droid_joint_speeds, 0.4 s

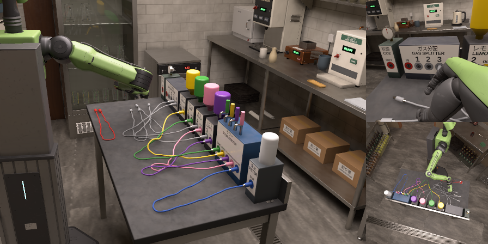R joints -27 68 114 -65 143, 438 -511 118, 63 -2 -78, 9 -99 10, 18, tips 15 24 125, 15 70 125, 7 44 74, -10 40 66. Torso joints 779. Base. Camera -1445 -399 845, 89 -17 -42, -17 -98 4

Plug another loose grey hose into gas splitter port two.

[0.16, -0.34, -0.25, 0.22, -0.33, 0.81, 0.000, 0.000, 0.000, 0.000, 0.000, 0.000, 0.000, 0.000, 0.000, 0.000, 0.000, 0.000, 0.000, 0.000, 0.000, 0.000]
